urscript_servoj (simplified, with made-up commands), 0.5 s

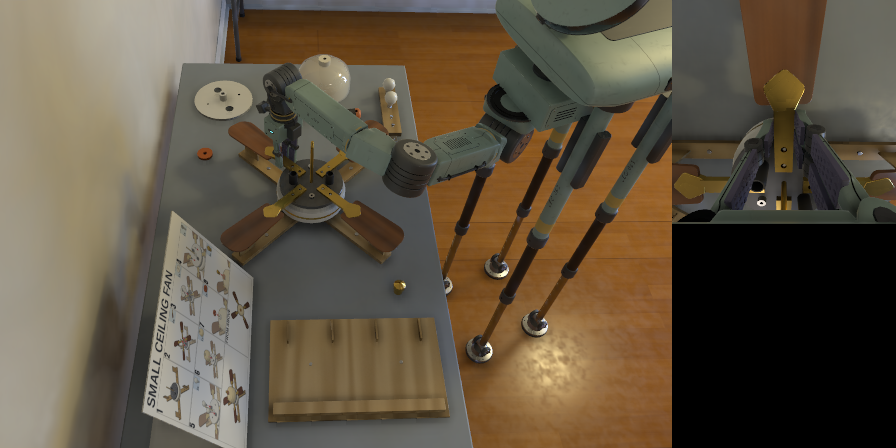R joints -24 107 88 92 73 91 -4, 717 -218 883, 1 0 -100, -91 -42 -1, 23. Torso joints 586. Base. Camera 1072 824 2042, -27 -54 -79, -92 39 5
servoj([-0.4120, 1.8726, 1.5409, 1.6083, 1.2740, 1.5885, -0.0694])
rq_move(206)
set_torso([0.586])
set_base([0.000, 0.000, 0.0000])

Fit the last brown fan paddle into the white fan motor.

rq_move(176)
